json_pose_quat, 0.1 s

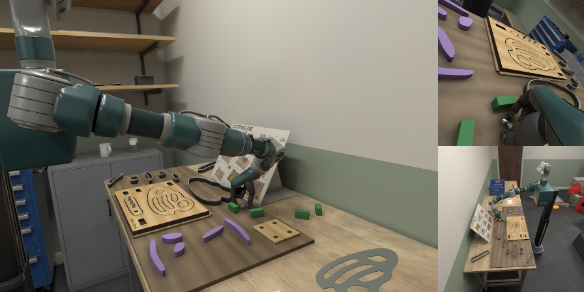R 592 -32 27, 0 1 -100, -76 65 0, 10, tips 15 29 125, 15 65 126, 7 43 74, -10 40 66, -22 39 59. Base. Camera 108 -782 416, 46 87 -19, 88 -48 -5
{"arm": {"position": [0.592, -0.032, 0.027], "rotation": [0.004, -0.421, 0.907, 0.002], "gripper": 0.010, "thumb": [0.015, 0.029, 0.125], "index": [0.015, 0.065, 0.126], "middle": [0.007, 0.043, 0.074], "ring": [-0.010, 0.040, 0.066], "little": [-0.022, 0.039, 0.059]}, "base": [0.000, 0.000, 0.000]}

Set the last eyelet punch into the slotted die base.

{"arm": {"gripper": 0.003, "thumb": [0.015, 0.034, 0.125], "index": [0.015, 0.060, 0.126], "middle": [0.007, 0.043, 0.073], "ring": [-0.010, 0.040, 0.065], "little": [-0.021, 0.039, 0.059]}}
